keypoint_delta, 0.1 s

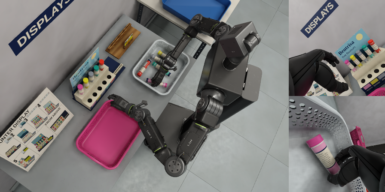R 294 1608 730, -38 92 9, -24 0 -97, 34, tips 13 16 105, 20 62 105, 5 63 106, -8 34 56, -18 33 50. L 25 1322 469, -39 88 26, 74 47 -49, 54, tips 13 -6 105, 20 -72 106, 5 -72 106, -8 -34 55, -18 -33 50. Base. Camera 1641, 13 93 36, 99 -14 0

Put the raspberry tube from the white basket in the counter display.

R500500500498500492502500508t500506500i500495501m500493500r500500499l500500500 L500500500503502498497498502t500500500i500500500m500501500r500500500l500500499 B500500500
